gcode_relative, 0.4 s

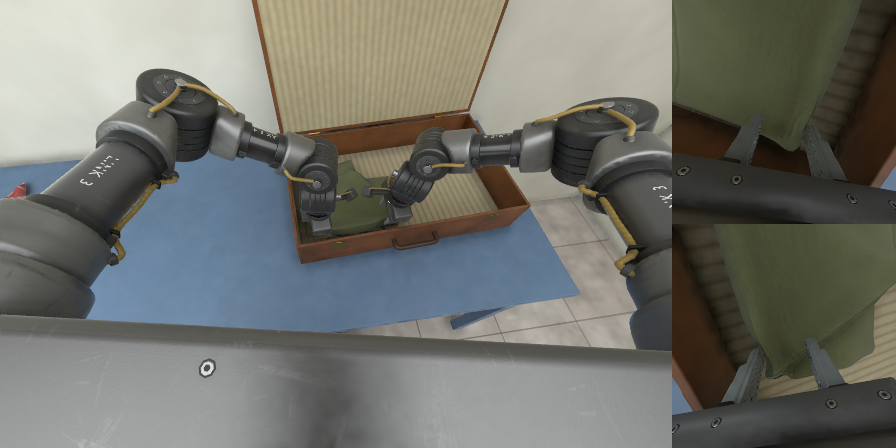R 547 -120 81, 24 12 -96, 94 22 26, 50. L 503 70 82, 26 6 -96, -94 -22 -26, 50. Base. Head 3 60. Camera 117 4 746, 50 3 -87, 5 -100 0

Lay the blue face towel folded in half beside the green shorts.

T1 G91 G1 X-1.4 Y-0.9 Z56.3 A-0.5 B0.9 C0.0 S50.1
T2 G91 G1 X-1.6 Y-0.1 Z56.6 A-0.1 B0.9 C0.0 S49.8
